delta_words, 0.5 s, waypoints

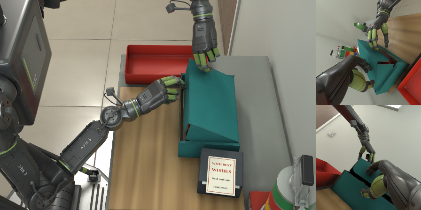R 60 981 857, 80 48 36, 43 -88 20, 49, tips 15 14 125, 24 80 125, 6 75 124, -10 40 66, -21 39 59. L 159 924 928, 39 92 -11, 26 1 96, 30, tips 15 -24 125, 23 -68 125, 6 -69 125, -10 -40 66, -21 -39 60. Camera 1086, 0 77 63, 100 0 0

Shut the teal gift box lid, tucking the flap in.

R down 8 tipaway 0 open 5t500499500m500510502r500500499l500500500 L left 4 down 8 tipleft 1 open 1t500500500i501497501m500501500r500499499l500500500
